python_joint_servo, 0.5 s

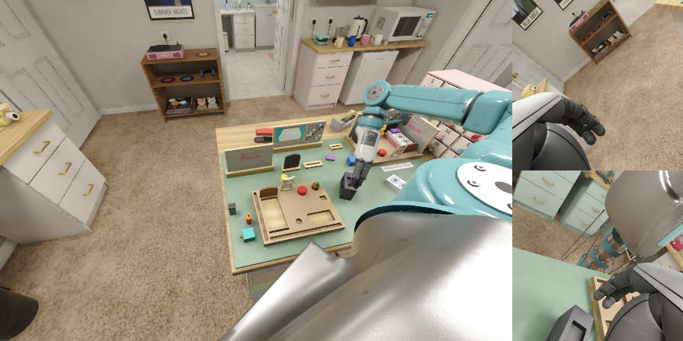R joints 94 105 -103 91 119 -98 -129, 207 -543 102, 0 0 -100, -39 92 0, 84, tips 15 -3 124, 24 97 125, 7 96 125. L joints 114 85 -104 133 74 -58 33, 418 299 196, 0 -1 -100, -94 35 -1, 60, tips 15 -9 125, 24 -84 125, 7 -84 125. Torso joints 317. Base. Head -42 47. Camera 124 -53 532, 51 -46 -73, -67 -74 0
right.servo_j([1.633, 1.838, -1.790, 1.592, 2.082, -1.707, -2.252])
right.gripper.move(0.084)
right.move_thumb(0.015, -0.003, 0.124)
right.move_index(0.024, 0.097, 0.125)
right.move_middle(0.007, 0.096, 0.125)
left.servo_j([1.985, 1.483, -1.822, 2.320, 1.290, -1.012, 0.574])
left.gripper.move(0.060)
left.move_thumb(0.015, -0.009, 0.125)
left.move_index(0.024, -0.084, 0.125)
left.move_middle(0.007, -0.084, 0.125)
torso.move(0.317)
base.move(0.000, 0.000, 0.000)
head.move(-0.735, 0.822)

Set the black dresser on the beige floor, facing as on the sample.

right.servo_j([1.609, 1.803, -1.816, 1.589, 2.046, -1.706, -2.357])
right.gripper.move(0.085)
right.move_index(0.024, 0.096, 0.125)
right.move_middle(0.006, 0.095, 0.125)
left.gripper.move(0.059)
left.move_thumb(0.015, -0.010, 0.125)
left.move_middle(0.007, -0.083, 0.125)
